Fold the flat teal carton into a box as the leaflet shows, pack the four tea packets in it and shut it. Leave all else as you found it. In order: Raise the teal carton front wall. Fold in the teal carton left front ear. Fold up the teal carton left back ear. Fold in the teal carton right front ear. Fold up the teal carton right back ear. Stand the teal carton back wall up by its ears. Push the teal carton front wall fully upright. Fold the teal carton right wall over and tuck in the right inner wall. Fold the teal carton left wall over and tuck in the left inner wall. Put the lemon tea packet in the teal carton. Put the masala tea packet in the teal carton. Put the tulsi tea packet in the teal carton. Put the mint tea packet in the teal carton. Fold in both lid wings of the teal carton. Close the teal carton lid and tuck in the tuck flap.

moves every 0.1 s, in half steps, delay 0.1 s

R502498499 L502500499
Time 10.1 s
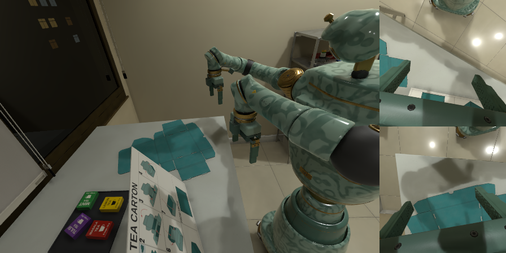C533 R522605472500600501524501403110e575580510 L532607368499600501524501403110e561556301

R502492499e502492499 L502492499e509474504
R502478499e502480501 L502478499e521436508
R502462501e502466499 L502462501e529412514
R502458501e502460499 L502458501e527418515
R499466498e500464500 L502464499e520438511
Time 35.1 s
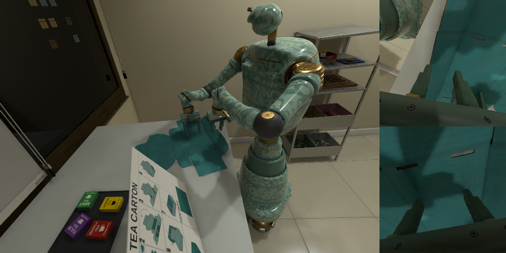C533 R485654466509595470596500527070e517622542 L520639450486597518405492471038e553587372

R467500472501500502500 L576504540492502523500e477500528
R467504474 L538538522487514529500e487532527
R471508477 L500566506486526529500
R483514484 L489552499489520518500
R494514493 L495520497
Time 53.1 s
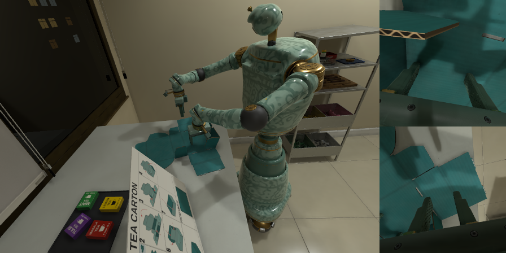C533 R469639499501600500502500600038e506597560 L493656450493596526403499477080e544586383

R407550519499462504500
R429568514499458504500
R455580511501456504500
R479558506501470504500
hold
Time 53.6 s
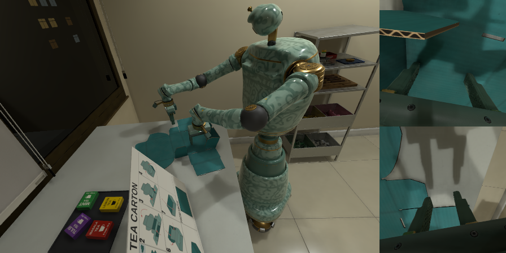C533 R451654504502600500467501594038e507605549 L493656450493596526403499477080e544586383

R498504499501498504500
hold
R499502498501500502483
R499508498
R501514498
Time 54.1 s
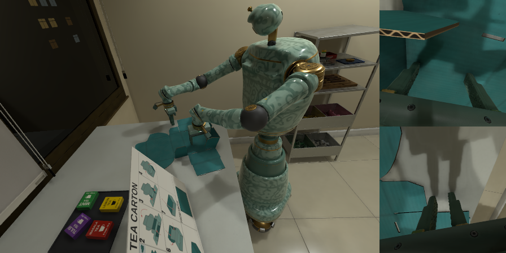C533 R451655504500600500465500594021e507606548 L493656450493596526403499477080e544586383

R501518498
R503516495
R502510487
R506508477
R505502476496500501500
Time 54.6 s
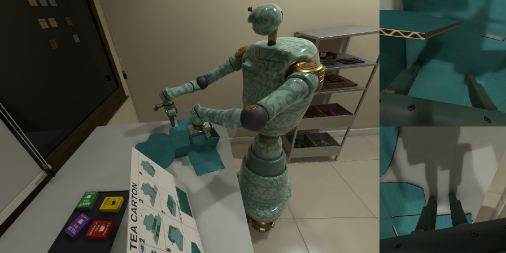C533 R452658503499600501465499594020e508607548 L493656450493596525403499477080e544586383

R503496482494500508500 L502516499
R500494492487500529500
R500492494480502545500e538544572
R504490491480510545500
R507488490485524535500
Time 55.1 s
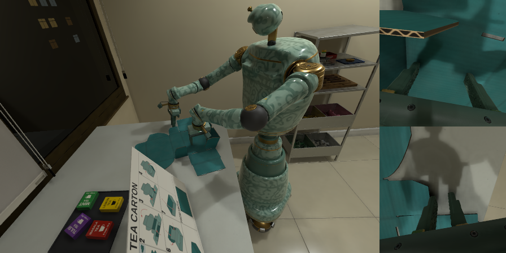C533 R452657500476597493466499594021e512612555 L493656449493597525403499477080e544586383

R510490491486542517500
R510492493481552499500
R507490488473528479500
R503490480467496466500
R500486473475474455500
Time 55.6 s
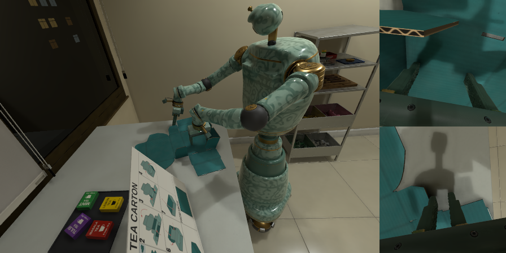C533 R454654499471594486494513599020e516616561 L493656449493597525403499477080e544586383

R501478466489464453500
R505468453498468463500
R510464443502480477500
R513472438505490490500
R514480440506496498500
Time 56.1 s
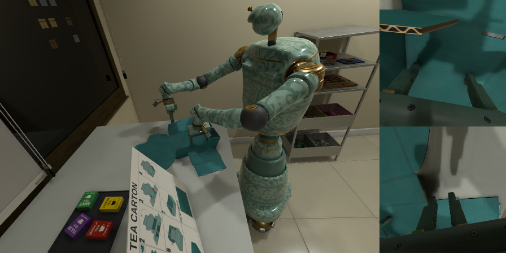C533 R455647489505597477479524595021e508607549 L493656449493597525403499476080e544586383

R515498437500500500500
R515514435491502498500
R513530438482500497500
R512534440476500495500
R513530438476500495500
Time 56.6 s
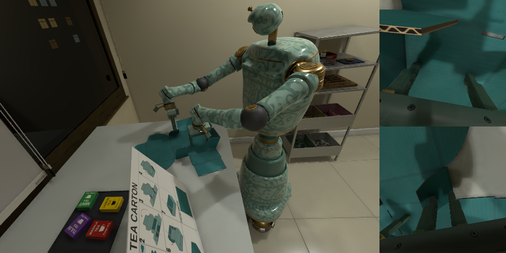C533 R458650473507595470478530593021e507607538 L493656449493597525403499476080e544586383

R516520439480500495500
R509510460489500497500
R500500485496502501500
R484478501511504509500
R472458510526504517500
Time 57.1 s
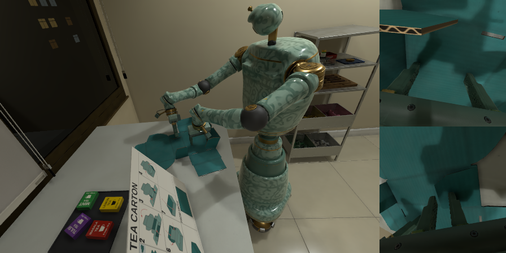C533 R460653463508591460480541589021e510610533 L493656449493597525403499476080e544586383

R467454528538504524500
R465468552544504529500
R463494565540502524500
R467516559531500514500
R478518538518500505500
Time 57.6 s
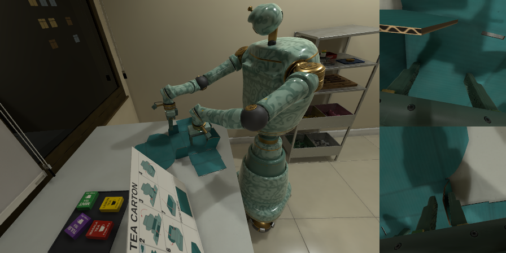C533 R452645474488599492478505597021e506602532 L493656449493597525403499476080e544586383

R492508515
hold
hold
hold
hold
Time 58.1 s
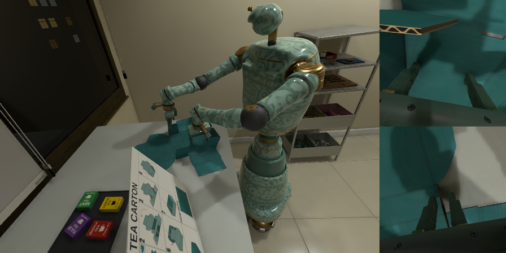C533 R450647477487599497478500597021e506602532 L493656449493597525403499476080e544586383

R498502501
hold
hold
hold
R500502500500500500497
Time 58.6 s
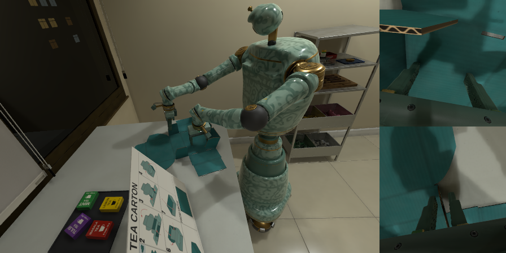C533 R450647477487599497478500597021e506602532 L493656449493597525403499476080e544586383

hold
R498502501500500500497
hold
R498500499500500500497
hold
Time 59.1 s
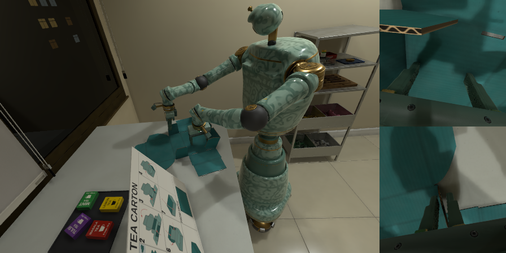C533 R450647477487599497478500597012e506602532 L493656449493597525403499476080e544586383

R500500500500500500497
hold
R498502501500500500497
hold
hold
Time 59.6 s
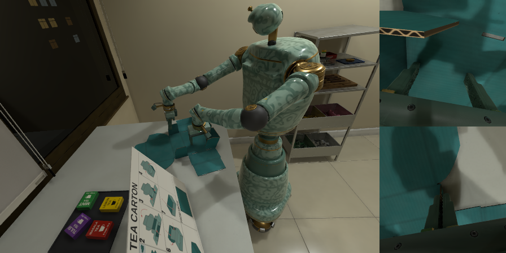C533 R451647477487599497477500597003e506602532 L493656449493596525403499477080e544586383

R495502506
R501494504500500508500
R513482500496498522500
R525472501492496531497
R537470504492498531500
